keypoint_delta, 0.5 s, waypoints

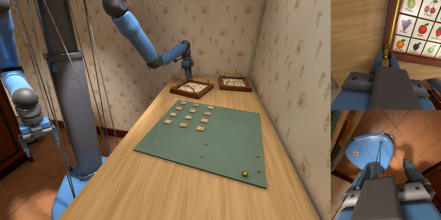R -501 479 606, 0 100 0, -77 0 -63, 94. L 177 384 1322, 17 98 -12, -56 -1 -83, 23. Base. Camera 1233, 0 44 90, 100 0 0

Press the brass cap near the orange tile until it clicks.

R500500500 L501491499491501501496501508 B500500500
